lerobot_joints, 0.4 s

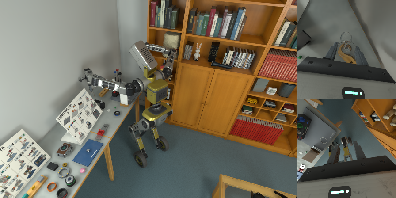R joints 123 57 -95 113 -64 104 65, 360 -230 311, 0 0 -100, -11 -99 0, 42. L joints 99 39 -114 54 -74 80 -97, 573 357 123, 0 0 -100, 95 -32 0, 51. Torso joints 323. Base. Camera -973 930 1227, 58 -53 -62, -65 -76 3
{"right_j1.pos": 122.9, "right_j2.pos": 56.7, "right_j3.pos": -94.6, "right_j4.pos": 113.2, "right_j5.pos": -63.7, "right_j6.pos": 103.5, "right_j7.pos": 65.1, "right_grip.pos": 38, "left_j1.pos": 99.2, "left_j2.pos": 39.5, "left_j3.pos": -113.9, "left_j4.pos": 54.3, "left_j5.pos": -73.5, "left_j6.pos": 79.5, "left_j7.pos": -97.0, "left_grip.pos": 46, "t1.pos": 323.2, "forward.pos": 0.0, "left.pos": 0.0, "turn_left.pos": 0.0}

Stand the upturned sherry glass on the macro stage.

{"right_j1.pos": 122.9, "right_j2.pos": 56.7, "right_j3.pos": -94.6, "right_j4.pos": 113.2, "right_j5.pos": -63.7, "right_j6.pos": 103.5, "right_j7.pos": 65.1, "right_grip.pos": 38, "left_j1.pos": 108.2, "left_j2.pos": 38.0, "left_j3.pos": -111.2, "left_j4.pos": 51.2, "left_j5.pos": -73.0, "left_j6.pos": 91.3, "left_j7.pos": -99.9, "left_grip.pos": 43, "t1.pos": 323.3, "forward.pos": -0.1, "left.pos": 0.0, "turn_left.pos": 0.0}
